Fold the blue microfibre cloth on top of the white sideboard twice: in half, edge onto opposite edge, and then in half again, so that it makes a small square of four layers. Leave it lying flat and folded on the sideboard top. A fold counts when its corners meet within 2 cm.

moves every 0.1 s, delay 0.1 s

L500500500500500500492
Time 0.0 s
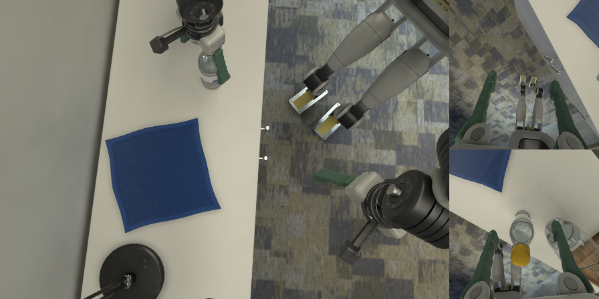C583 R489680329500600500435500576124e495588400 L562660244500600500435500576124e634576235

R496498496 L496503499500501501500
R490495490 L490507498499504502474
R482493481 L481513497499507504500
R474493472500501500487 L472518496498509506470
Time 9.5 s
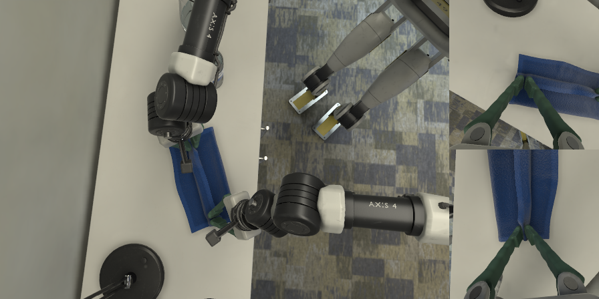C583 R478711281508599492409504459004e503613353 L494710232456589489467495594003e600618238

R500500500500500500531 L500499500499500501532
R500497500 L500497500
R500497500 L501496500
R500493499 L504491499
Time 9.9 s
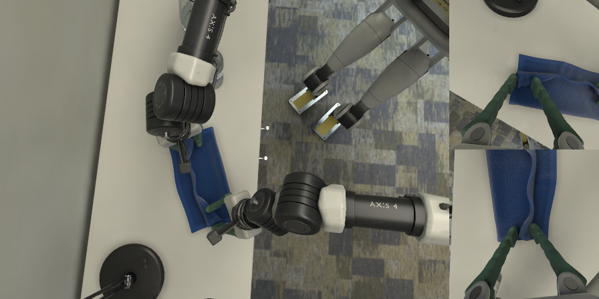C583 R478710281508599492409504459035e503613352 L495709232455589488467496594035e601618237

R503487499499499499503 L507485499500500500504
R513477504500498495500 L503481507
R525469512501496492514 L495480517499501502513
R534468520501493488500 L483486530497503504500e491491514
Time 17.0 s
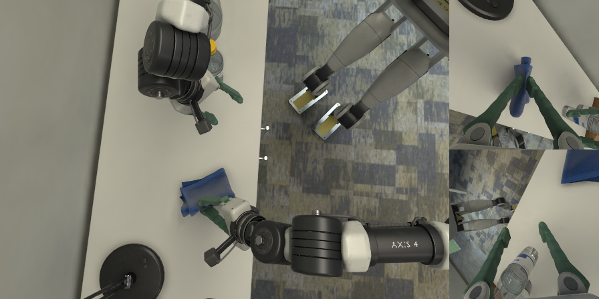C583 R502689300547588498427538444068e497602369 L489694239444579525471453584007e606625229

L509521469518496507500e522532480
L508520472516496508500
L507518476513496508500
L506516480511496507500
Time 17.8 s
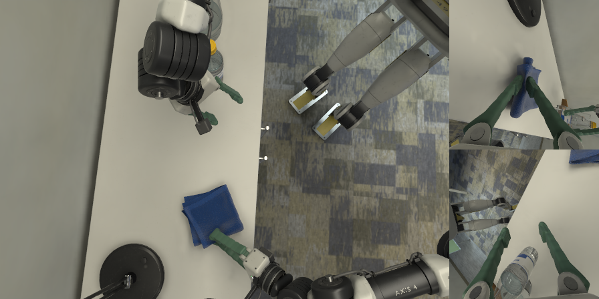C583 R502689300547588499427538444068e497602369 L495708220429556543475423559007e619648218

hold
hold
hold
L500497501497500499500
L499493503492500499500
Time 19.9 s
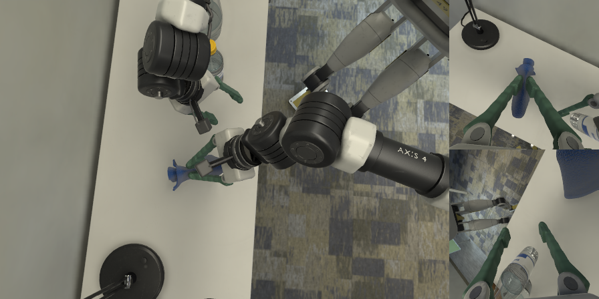C583 R502689300547588499427538444068e497602369 L482677264439578486477500597007e597608246

L495504517499501502500
L497504513499501502500
hold
L500501502
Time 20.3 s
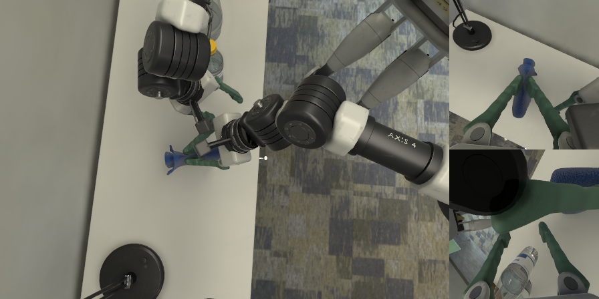C583 R502689300547588499427538444068e497602369 L481679270437576486478500598007e595609248

hold
L500500500
hold
hold
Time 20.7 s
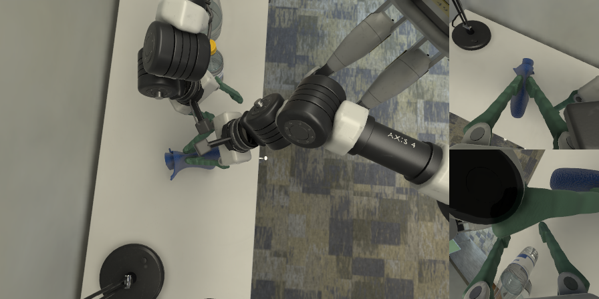C583 R502689300547588499427538444068e497602369 L481679270437576486479500598007e595609248

hold
hold
hold
hold
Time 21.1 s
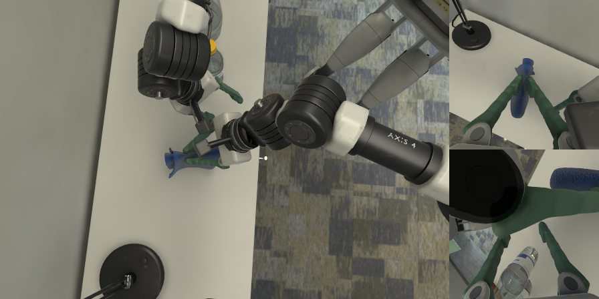C583 R502689300547588499427538444068e497602369 L481679270437576486479500598007e595609248

hold
hold
hold
hold
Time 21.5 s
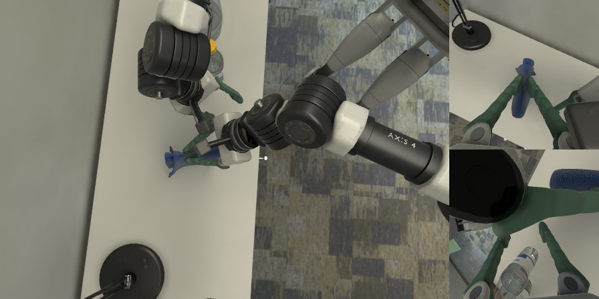C583 R502689300547588499427538444068e497602369 L481679270437576486479500598007e595609248

hold
hold
hold
hold
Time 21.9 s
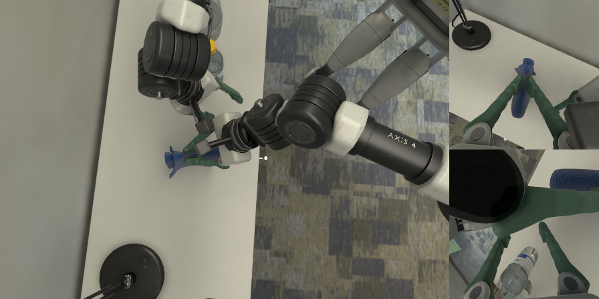C583 R502689300547588499427538444068e497602369 L481679270437576486479500598007e595609248

L501505497500499499500
L502512492500499498500
L504518485500499497500e500506496
L505521478500498496500e502505495
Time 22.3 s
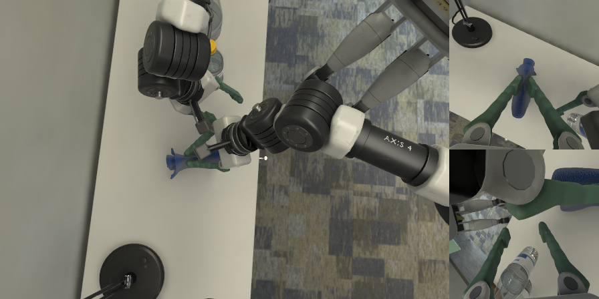C583 R502689300547588499427538444068e497602369 L481682267439578486477500597007e595611248

L508520471501498495500
L510518467501499495500
L511517464501500494500
L510518463501499493500
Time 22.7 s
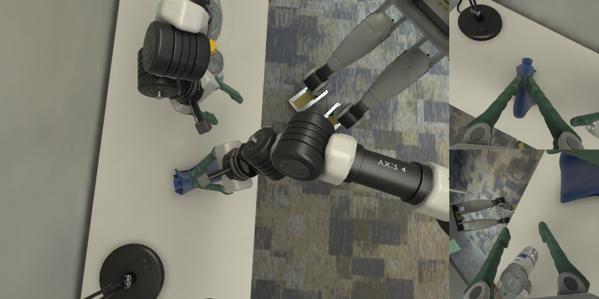C583 R502689300547588499427538444068e497602369 L486692252446583486475500597007e597615242

L509520466501499494500
L509521467501499494500
L509522468501499495500e501508496
L509522472500499497500
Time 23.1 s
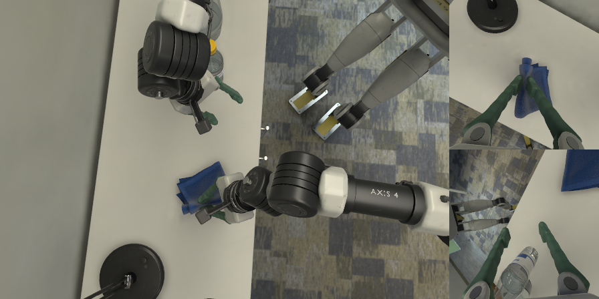C583 R502689300547588499427538444068e497602369 L489699239453587488474500597007e598619240

L507519476500499498500
L506516481500499498500
R500500500 L504513486
L502509490
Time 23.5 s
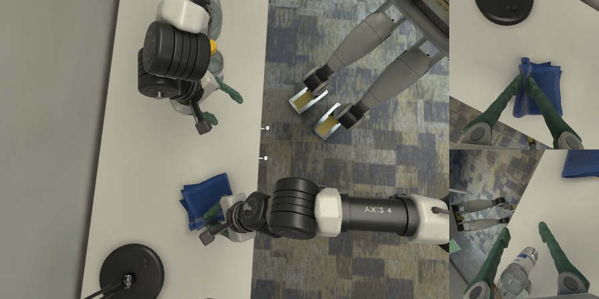C583 R502689300547588499427538444068e497602369 L492708230456589488473500596007e599623238

L501504495
hold
hold
L500498501500500499510
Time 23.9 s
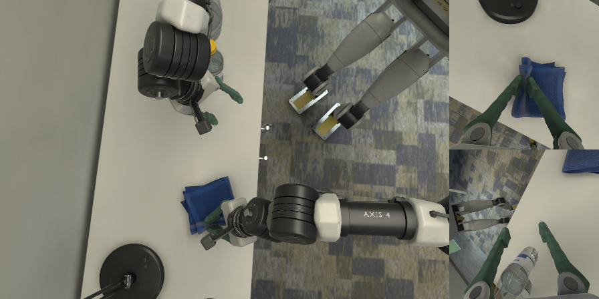C583 R502689300547588499427538444068e497602369 L492709228456589488473500596007e599625237

L500496500500500499526
L500495500
L500495500500499500521
L500491499500499501500
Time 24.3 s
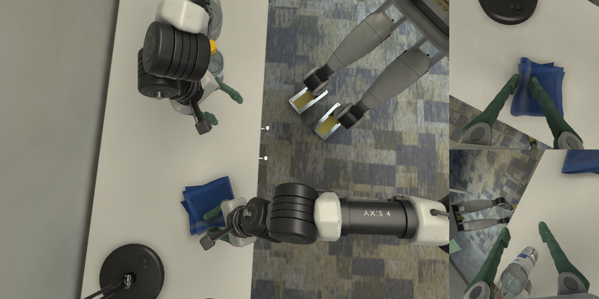C583 R502689300547588499427538444068e497602369 L492707228456589488473500596035e599624238

L500486499
L500480501499500502500
L500478508498501503500
L501485521497501502500e503485501
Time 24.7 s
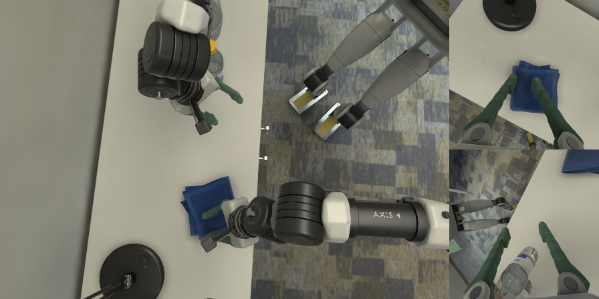C583 R502689300547588499427538444068e497602369 L492700229454587486473501596035e601619236

L501494532496500500500
L501502538496501500500
L501506535495501501500
L501510528496501501500
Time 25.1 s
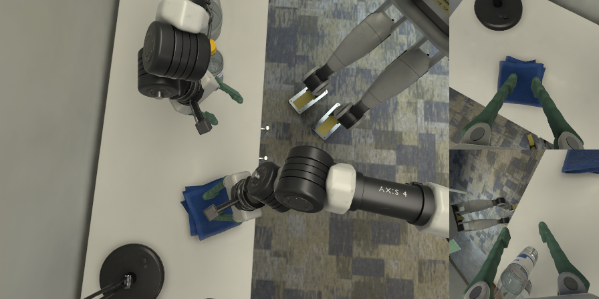C583 R502689300547588499427538444068e497602369 L493699242453586482474506596035e600616238

L500512522497501501500
L499512516498501501500
L499509511499500501500
L500505505
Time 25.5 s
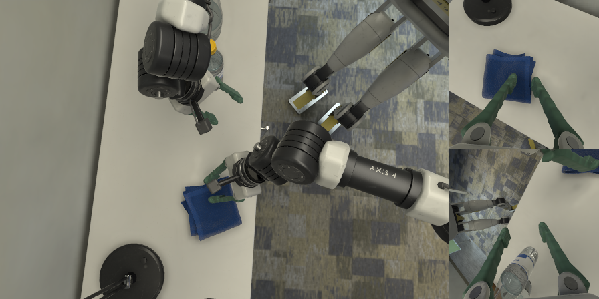C583 R502689300547588499427538444068e497602369 L493704250451584478475510596035e597618241

hold
L500500500
hold
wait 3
L499509500500499500500
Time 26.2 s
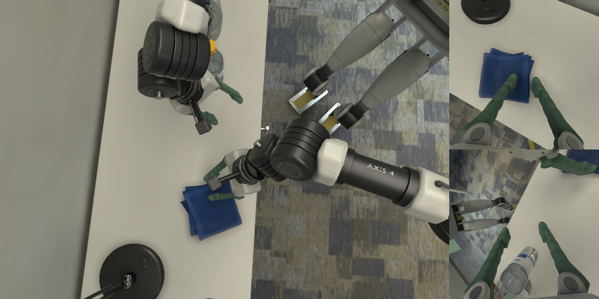C583 R502689300547588499427538444068e497602369 L493704251451584478474510596035e597619242

L499517501499498500500
L499518501
L499513500e497505501
L500508499
